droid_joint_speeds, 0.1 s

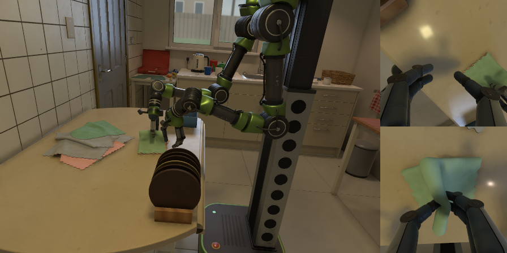R joints -19 15 86 38 -88 110, 532 4 851, 0 -1 -100, 4 -100 1, 0, tips 0 -10 145, 12 8 147, -12 8 147. L joints 6 -18 128 31 -73 140, 418 189 901, 10 -8 -99, 81 -57 13, 40, tips 0 29 146, 12 -28 146, -12 -28 146. Torso joints 656. Base. Camera 305 1119 1342, 3 -93 -36, -100 -6 6

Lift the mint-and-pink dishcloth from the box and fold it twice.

[-0.15, 0.07, 0.19, -0.04, -0.12, 0.27, 1.00, 0.000, 0.000, 0.000, 0.000, 0.000, 0.000, 0.000, 0.000, 0.000, 0.00, 0.00, 0.00, 0.00, 0.00, 0.00, 0.69, 0.000, 0.000, 0.000, 0.000, 0.000, 0.000, 0.000, 0.000, 0.000, 0.000, 0.000, 0.000, 0.00]
